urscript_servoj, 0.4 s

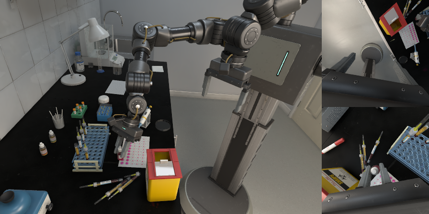R joints 89 26 -118 79 -44 -14 -46, 682 -228 111, 43 7 -90, 15 -99 -1, 24. L joints 142 -5 -130 104 -34 41 -159, 457 13 389, 0 0 -100, 0 -100 0, 110. Torso joints 862. Camera 998 235 705, -63 -55 -55, -70 71 9
servoj([1.5551, 0.4588, -2.0523, 1.3850, -0.7626, -0.2484, -0.7982]) # right
rq_move(200) # right
servoj([2.4823, -0.0830, -2.2765, 1.8173, -0.5952, 0.7152, -2.7822]) # left
rq_move(0) # left
set_torso([0.862])

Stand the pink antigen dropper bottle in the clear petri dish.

servoj([1.5751, 0.6575, -2.0732, 1.8100, -0.8127, -0.4270, -0.7481]) # right
rq_move(207) # right
